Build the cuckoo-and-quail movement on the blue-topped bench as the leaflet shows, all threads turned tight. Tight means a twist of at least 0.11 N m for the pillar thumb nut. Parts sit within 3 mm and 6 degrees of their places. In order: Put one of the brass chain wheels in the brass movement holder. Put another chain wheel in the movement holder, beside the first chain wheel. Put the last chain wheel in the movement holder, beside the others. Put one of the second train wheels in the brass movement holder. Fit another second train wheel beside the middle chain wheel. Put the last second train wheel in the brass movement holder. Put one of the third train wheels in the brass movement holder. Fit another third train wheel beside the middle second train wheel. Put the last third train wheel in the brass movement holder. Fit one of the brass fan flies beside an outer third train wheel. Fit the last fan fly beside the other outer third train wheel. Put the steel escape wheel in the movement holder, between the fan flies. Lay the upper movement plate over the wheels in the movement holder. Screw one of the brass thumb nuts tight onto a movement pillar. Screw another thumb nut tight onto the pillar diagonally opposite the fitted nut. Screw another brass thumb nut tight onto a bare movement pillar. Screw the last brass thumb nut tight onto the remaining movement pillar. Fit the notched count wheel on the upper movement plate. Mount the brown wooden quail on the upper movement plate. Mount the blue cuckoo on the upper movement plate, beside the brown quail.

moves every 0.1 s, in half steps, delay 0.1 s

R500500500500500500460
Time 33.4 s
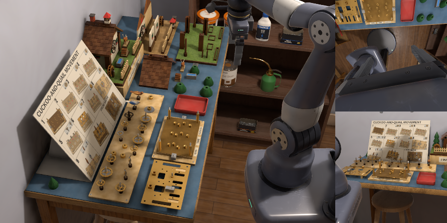C541 R555705553499600500495500600110e600638483

R492502498500500500460
R483506495500502500460
R462512487500504500460
R439520480500504500460
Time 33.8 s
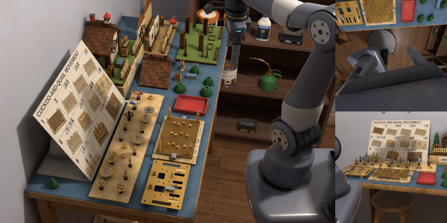C541 R552705552499600500496500600085e600638483

R422526474500506500460
R409530468500508500460
R405532467500508500460
R407532468499506502464
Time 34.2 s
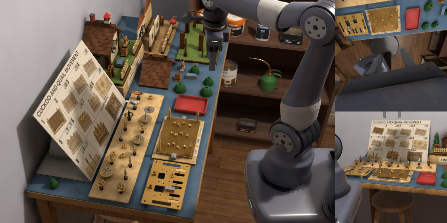C541 R537710547500600500500500600054e597638489

R407532468499508502500
R407532468499508502500
R407532470500508500500
R405530469500508500500
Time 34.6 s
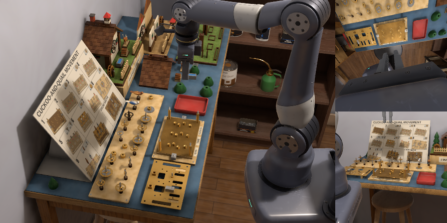C541 R515718539500600500507500600018e586639496

R405532467499508502500
R405532467499508502500
R405532467499508502500
R405532467499506502500
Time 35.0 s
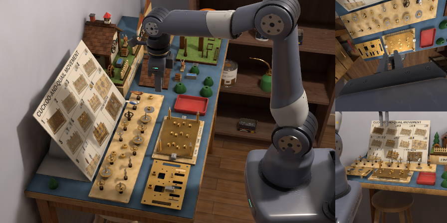C541 R494725532500600500513500599018e571642501

R411536469499506502500
R413542472500508500500
R423556477500506500500
R434572484499504502500
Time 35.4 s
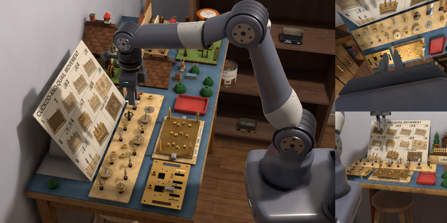C541 R474734525501600500518500598018e553649503

R454578492
R471574498
R483568501
R489564503
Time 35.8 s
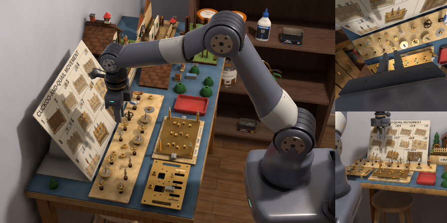C541 R465750523501600500519500598018e540657505

R491552503
R495536503
R498522501
R499510502
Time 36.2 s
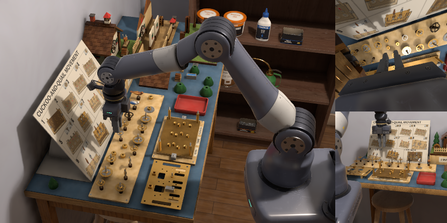C541 R463761524500600500519500598018e535662506

R499502502
R502500501
hold
hold
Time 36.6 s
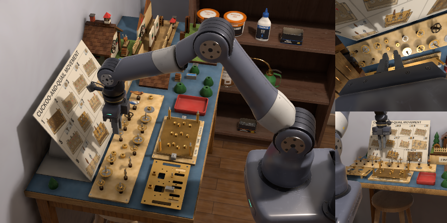C541 R462762524500600500519500598018e534663506

hold
hold
hold
R504496501
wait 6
R500502487
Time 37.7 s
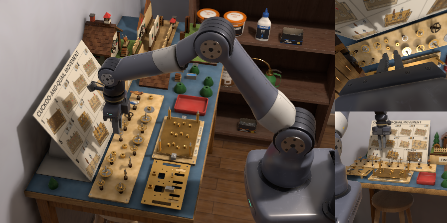C541 R463761524500600500519500598018e534663506

R494506473
R485512452
R479518431
R477522418
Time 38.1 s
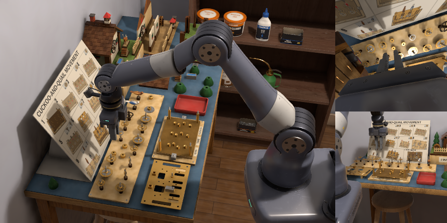C541 R460763516500600500519500598018e533664504

R474526413
R478528427
R486532450
R494540473
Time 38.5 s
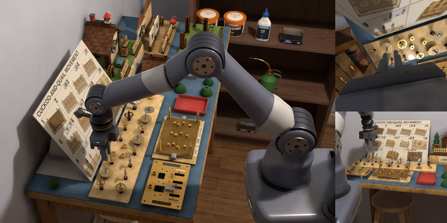C541 R455769501500600500519500598018e528668496

R499546489
R501538498
R502530501
R502516501
